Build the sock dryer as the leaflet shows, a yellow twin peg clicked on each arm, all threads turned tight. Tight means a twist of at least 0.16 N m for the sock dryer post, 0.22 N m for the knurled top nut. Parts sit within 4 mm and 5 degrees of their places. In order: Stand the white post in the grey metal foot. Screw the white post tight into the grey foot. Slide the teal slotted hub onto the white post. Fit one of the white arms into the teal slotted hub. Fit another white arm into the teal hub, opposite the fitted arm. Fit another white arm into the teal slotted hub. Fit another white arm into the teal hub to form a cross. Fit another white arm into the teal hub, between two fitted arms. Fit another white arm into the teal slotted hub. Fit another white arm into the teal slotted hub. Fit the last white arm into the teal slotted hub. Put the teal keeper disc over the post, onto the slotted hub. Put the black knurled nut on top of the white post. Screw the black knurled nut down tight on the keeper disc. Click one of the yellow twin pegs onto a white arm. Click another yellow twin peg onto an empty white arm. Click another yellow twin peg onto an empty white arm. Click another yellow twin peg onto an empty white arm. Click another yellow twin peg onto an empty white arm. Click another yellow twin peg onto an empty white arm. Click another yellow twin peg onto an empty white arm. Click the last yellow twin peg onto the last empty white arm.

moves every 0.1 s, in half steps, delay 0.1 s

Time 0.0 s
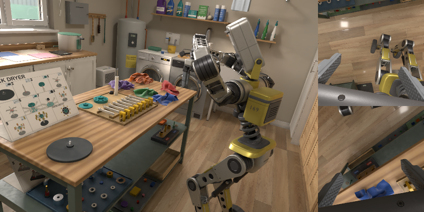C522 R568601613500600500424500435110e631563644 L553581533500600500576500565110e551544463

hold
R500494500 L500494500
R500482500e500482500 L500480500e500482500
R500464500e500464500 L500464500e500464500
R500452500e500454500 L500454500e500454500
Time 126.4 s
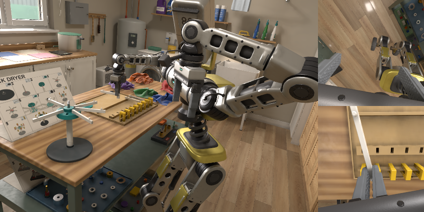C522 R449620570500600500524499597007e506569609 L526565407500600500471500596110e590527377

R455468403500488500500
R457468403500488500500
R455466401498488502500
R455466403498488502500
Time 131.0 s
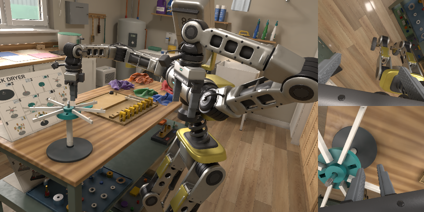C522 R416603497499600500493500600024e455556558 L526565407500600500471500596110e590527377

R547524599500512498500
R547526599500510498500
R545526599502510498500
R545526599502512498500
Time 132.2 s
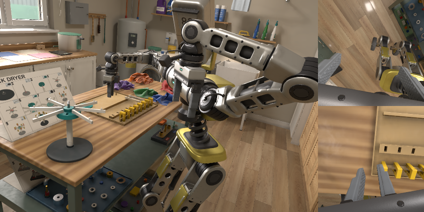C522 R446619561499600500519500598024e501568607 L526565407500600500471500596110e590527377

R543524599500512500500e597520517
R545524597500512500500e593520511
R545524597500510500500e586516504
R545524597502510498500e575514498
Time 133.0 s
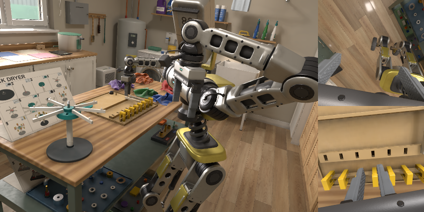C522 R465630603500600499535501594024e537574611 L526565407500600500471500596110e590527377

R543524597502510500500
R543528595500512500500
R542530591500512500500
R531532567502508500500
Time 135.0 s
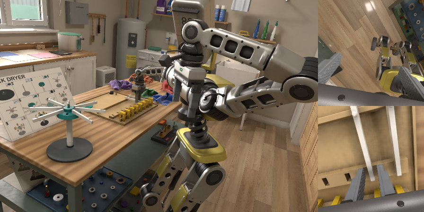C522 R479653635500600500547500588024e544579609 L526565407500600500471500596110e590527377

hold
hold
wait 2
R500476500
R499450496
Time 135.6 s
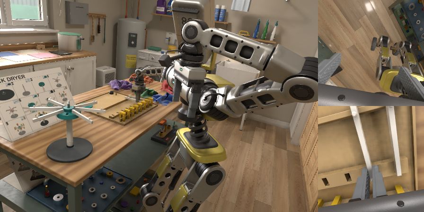C522 R479652635500600500547500588007e544578609 L526565407500600500471500596110e590527377

R491434477500506500500
R480430453500512500500e504488501
R469440429500516498500e496498501
R462456412500516498500
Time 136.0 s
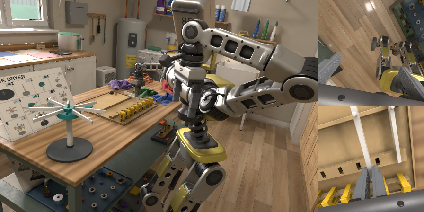C522 R476638628500600500552500586007e546575609 L526565407500600500471500596110e590527377

R457468405498516500500
R457472401498518500500
R457472401498518500500e458500508
R457472401500516500500e448500509
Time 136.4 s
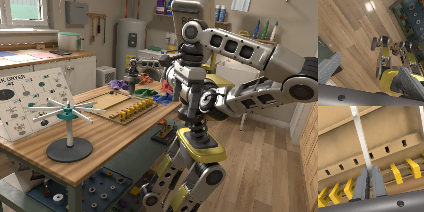C522 R468631610500600500561500579007e541574610 L526565407500600500471500596110e590527377

R457472403500516500500e436496507
R457472401498518500500
R457470401498518500500
R457472401500518500500
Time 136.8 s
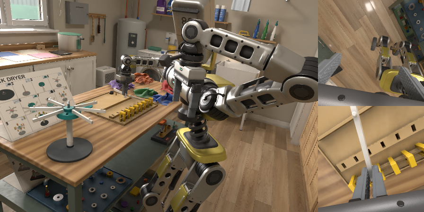C522 R458624586500600500572500570007e523572612 L526565407500600500471500596110e590527377

R457472403500518500500
R457472403498518500500
R457472403498518502500
R457472401500518502500
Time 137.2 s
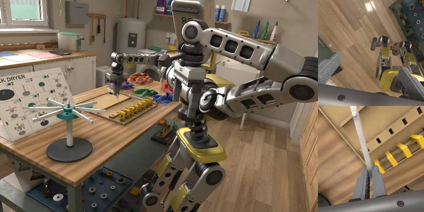C522 R449618564500600500580500560007e503568608 L526565407500600500471500596110e590527377

R457472401500516500500
R457472401498516500500
R457472403498518500500
R457472403500518500500e418468436
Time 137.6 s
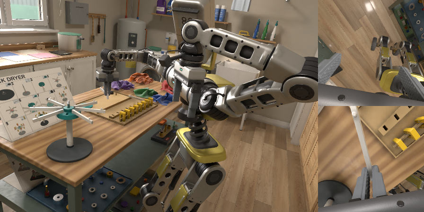C522 R440613546500600500586500551007e487564601 L526565407500600500471500596110e590527377

R459472403500518500500
R457470403500516502500
R457472401500516502500
R457472401500518502500
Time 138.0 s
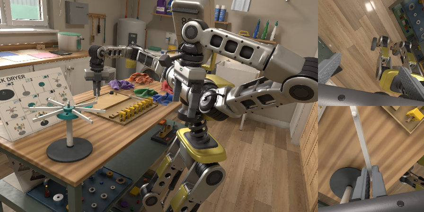C522 R430606522500600500593500538007e466557580 L526565407500600500471500596110e590527377

R457472401500518500500
R457474403498516500500
R457478403498516502500
R459480405500516502500
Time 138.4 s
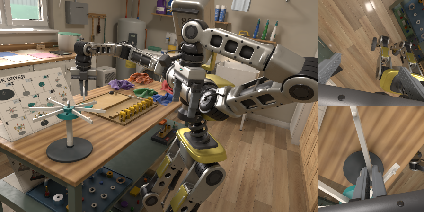C522 R422601503501600500596499527007e458553565 L526565407500600500471500596110e590527377

R468486425500512502500
R477492448500508502500
R485496476
R495498491500502500500
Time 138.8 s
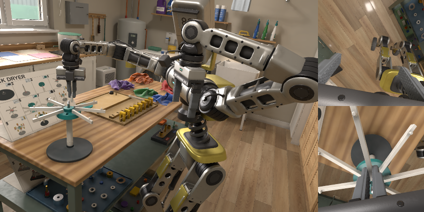C522 R415598487500600500598500517007e453551547 L526565407500600500471500596110e590527377

R500500500
hold
hold
hold
R500518500
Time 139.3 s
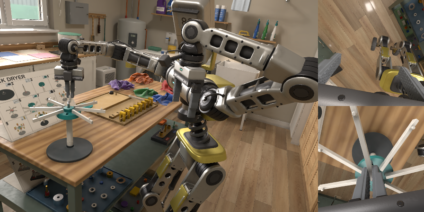C522 R414597486500600500599500516007e453551545 L526565407500600500471500596110e590527377

R498534500
R498534500
R500524500
R500518500
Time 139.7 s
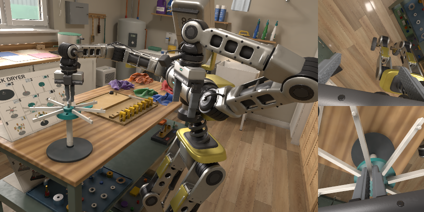C522 R414603486500600500599500516007e453554546 L526565407500600500471500596110e590527377

R500514500
R500508500
hold
hold
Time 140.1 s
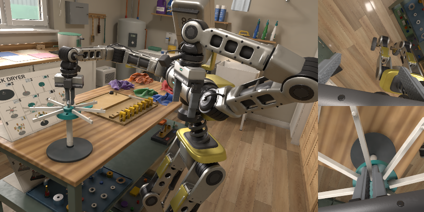C522 R414606486500600500599500516007e453555546 L526565407500600500471500596110e590527377

R500510500
R500518500500500500510
R500514500
R500504500
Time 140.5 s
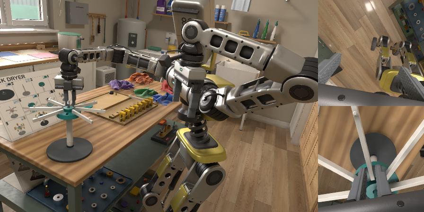C522 R414608486500600500599500516017e452556546 L526565407500600500471500596110e590527377

hold
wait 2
R500476500
R503454506500498500507
R515458534500492500500
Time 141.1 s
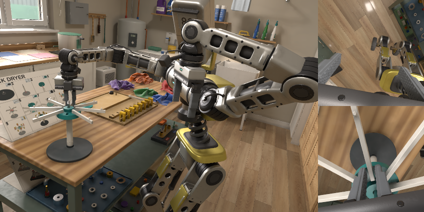C522 R414607486500600500599500516017e453556546 L526565407500600500471500596110e590527377

R529480567500488500500
R538500588500486500500
R543514597500484500500e534506604
R543522599500484500500
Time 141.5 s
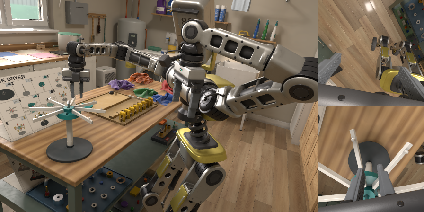C522 R421602501500600500597500525024e458554565 L526565407500600500471500596110e590527377

R543524599500484498500
R543526599500484498500
R545526597500484498500
R545524597500484500500
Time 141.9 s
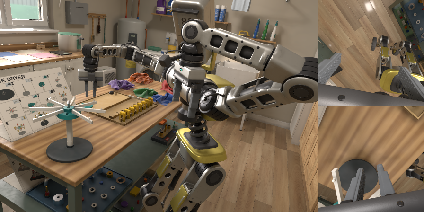C522 R430607522500600500593500537024e470559586 L526565407500600500471500596110e590527377

R543524597500484500500
R543524597500484498500
R543524597502484498500
R543524597502484500500
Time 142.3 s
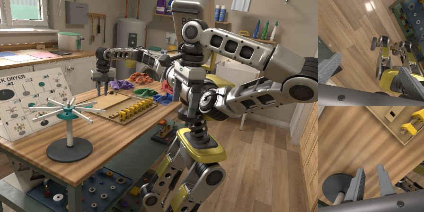C522 R440612543500600499588500548024e487564601 L526565407500600500471500596110e590527377

R543524597500484500500
R543524597500484498500
R543524597502484498500
R541524597502486500500
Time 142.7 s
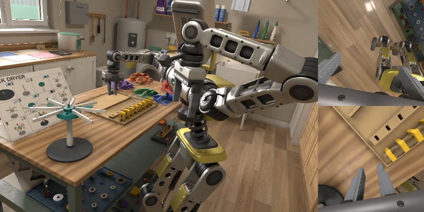C522 R448617561500600499582500557024e503568608 L526565407500600500471500596110e590527377

R541522597500486500500e595522515
R543524599500484500500e588526506
R543524597500484500500
R543524597502484500500
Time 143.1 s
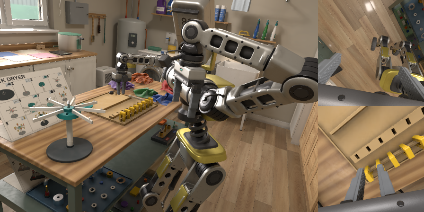C522 R457622582500600499575501566024e523573611 L526565407500600500471500596110e590527377

R543524597502484500500
R543524597500484500500e562510490
R543524599500484500500e548508491
R541524597502484500500e540504491
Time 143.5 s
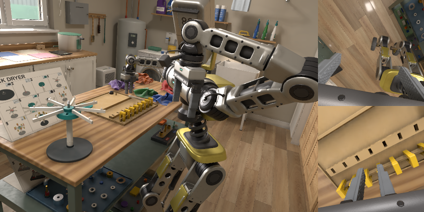C522 R467627603500600499567501574024e539575610 L526565407500600500471500596110e590527377

R543524597502484500500e536504491
R543524597502484500500e527504492
R543526597500484500500e517506494
R541528595500484500500
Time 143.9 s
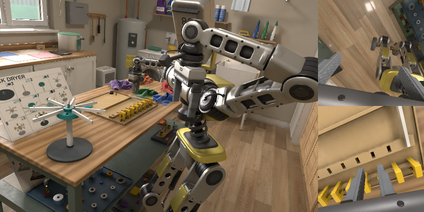C522 R477633627500600500557500582024e547576608 L526565407500600500471500596110e590527377

R538530588502484500500
R529532567502486498500
R518528543502490500500
R507518519
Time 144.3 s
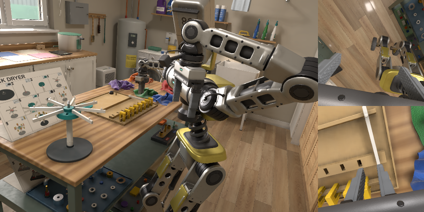C522 R484639643500600499548500588024e547576608 L526565407500600500471500596110e590527377

hold
hold
hold
R498524500e496512499
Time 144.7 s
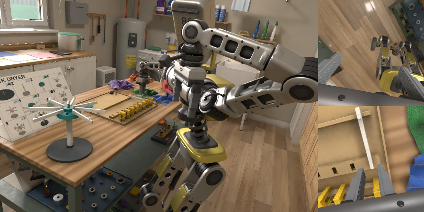C522 R485641645500600500547500589024e547577608 L526565407500600500471500596110e590527377

R498548500e488518502
R498554502e490516501
R500544500e494514499
R502526500500500500500
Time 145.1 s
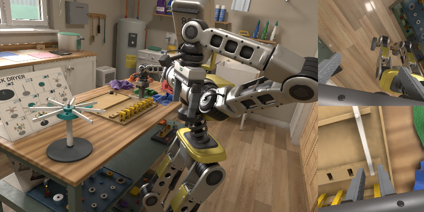C522 R485649645500600500547500589024e545579608 L526565407500600500471500596110e590527377

R500508500
hold
hold
R500500500500500500476
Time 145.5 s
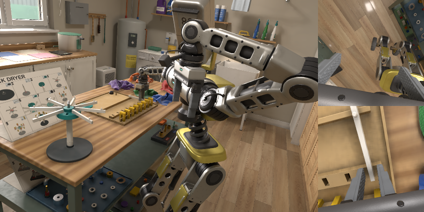C522 R485653645500600500546500589024e545581608 L526565407500600500471500596110e590527377

hold
hold
hold
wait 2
R500476500
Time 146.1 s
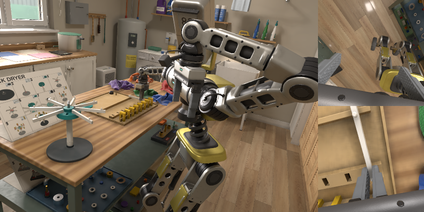C522 R485653645500600500546500589007e545581608 L526565407500600500471500596110e590527377

R499450496500498500500
R493432475500488500500
R483428451500476500500e514484498
R472438427500470498500e508488499
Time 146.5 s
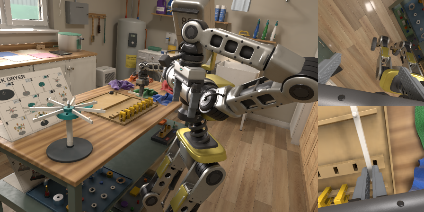C522 R483639640500600500538500592007e548577608 L526565407500600500471500596110e590527377

R466454410498468498500e502492500
R465464402498466500500e498492502
R463468402498466500500e487496504
R463470400498466500500
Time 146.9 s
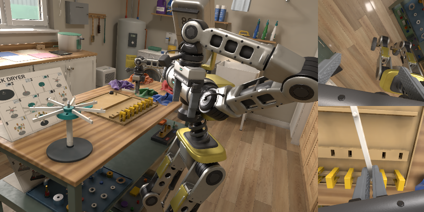C522 R476631620500600500514500599007e547575608 L526565407500600500471500596110e590527377

R461468400500466500500
R463468400500466500500
R463468400498466500500e450500509
R461470402498466500500
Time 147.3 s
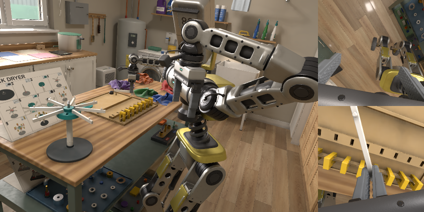C522 R468624598500600501489499599007e539574610 L526565407500600500471500596110e590527377

R461470402498466500500
R463470400498466500500
R463468400500466500500e415490502
R463468400500466500500e408492495
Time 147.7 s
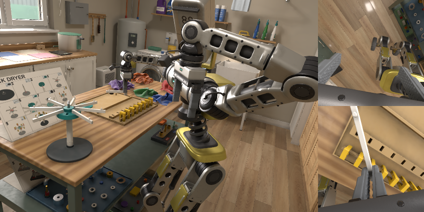C522 R460618580500600500467500594007e527571612 L526565407500600500471500596110e590527377

R463468402498466500500
R463468402498466500500
R463470400500466500500
R463468400500466502500
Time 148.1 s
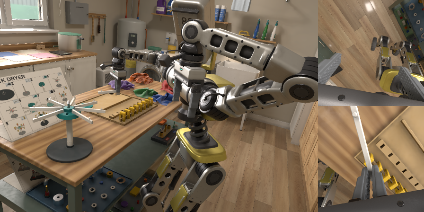C522 R451610555500600501441500581007e500567607 L526565407500600500471500596110e590527377

R463468400498466502500
R463468402498466500500
R461468402500466500500
R461468402500466500500
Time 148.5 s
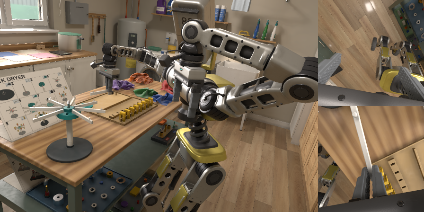C522 R443603534500600500422500563007e479562595 L526565407500600500471500596110e590527377

R463468400498466502500e426466421
R463470400498466502500
R463470402500466500500
R463474400500466500500
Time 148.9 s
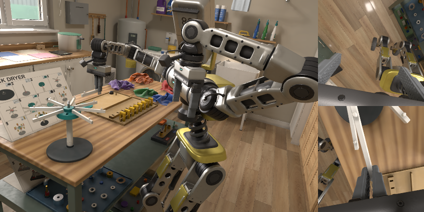C522 R436597515500600500410500544007e467556582 L526565407500600500471500596110e590527377

R463476400500468502500
R461478400498466502500
R462480398498466502500
R462486398500466502500
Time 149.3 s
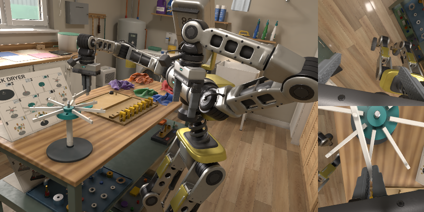C522 R427591490501600500401501517007e455552555 L526565407500600500471500596110e590527377

R460492397500466502500
R461506402500466500500
R464520410500468502500
R474534438498476502500
